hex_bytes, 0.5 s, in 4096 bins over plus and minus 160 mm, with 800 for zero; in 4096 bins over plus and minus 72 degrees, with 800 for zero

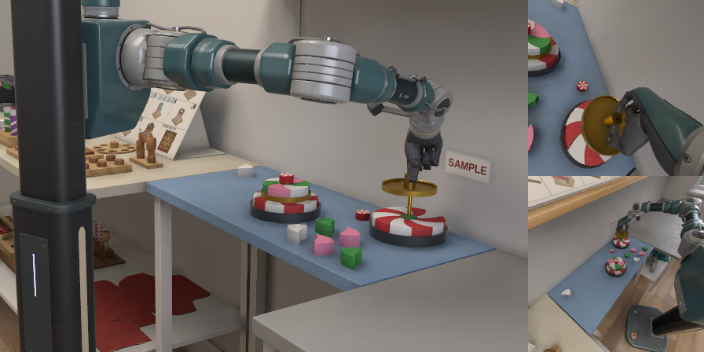R 323 389 1528, -1 100 0, 18 0 98, 9, tips 17 30 107, 19 63 108, 7 45 63, -10 43 56, -22 41 51. Base. Camera 1307, 1 24 97, 100 -3 0

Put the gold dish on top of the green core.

7EE7F881F800800800FFF800800800800800800800800800800800800800800800800800800
